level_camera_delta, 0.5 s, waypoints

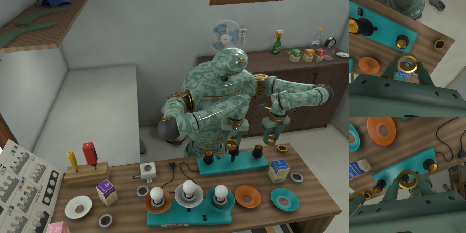R 233 758 778, -1 100 0, -100 -1 5, 47. L 422 768 811, 1 100 1, 95 -1 30, 48. Base. Camera 949, -2 61 79, 100 3 0

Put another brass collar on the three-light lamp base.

R501499500500500500495 L495518499499501502494 B500500500
